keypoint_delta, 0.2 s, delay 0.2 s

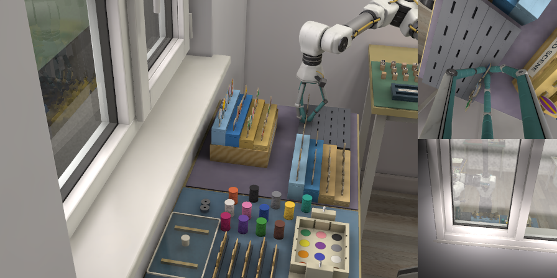R 322 916 1550, 0 100 0, -98 0 22, 10, tips 0 -11 199, 10 6 199, -9 5 200. Base. Camera 937, 0 54 84, 100 0 0

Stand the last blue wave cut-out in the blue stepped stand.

R500493500492501502508501498t500503500i494496500m503498500 B500500500
